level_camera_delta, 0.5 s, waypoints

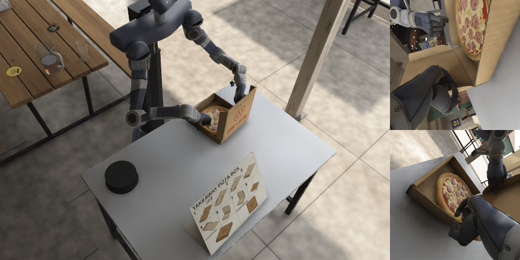R 101 1495 1194, 15 98 -14, 68 0 74, 4, tips 17 33 104, 19 59 105, 7 45 63, -10 43 56, -22 42 51. L 358 1432 1296, 63 48 -61, 69 0 72, 0, tips 18 -39 107, 19 -53 106, 7 -45 63, -10 -43 55, -22 -42 51. Base. Camera 2389, 3 79 62, 100 -4 0

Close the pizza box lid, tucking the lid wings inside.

R487421458504505498517t500487502i498516502m500498510r500499508l501497507 L500505500501500501500t503484489i504515488m500500501r500500500l501501501 B500500500
